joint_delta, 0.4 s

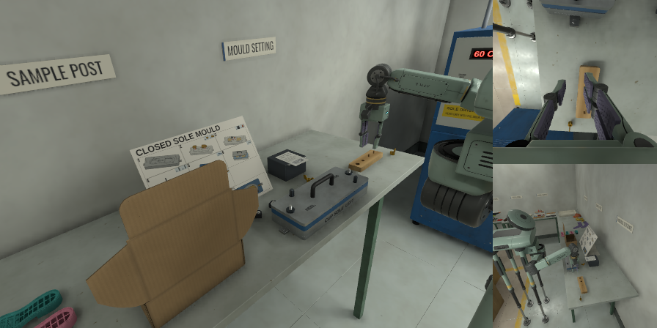R joints 96 107 -71 109 -67 101 -77, 567 -264 131, 0 1 -100, 100 9 0, 31. Torso joints 559. Base. Camera 123 647 531, 73 -53 -44, -62 -78 -9

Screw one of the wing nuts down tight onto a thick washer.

R513465444366419499368500 B500500500
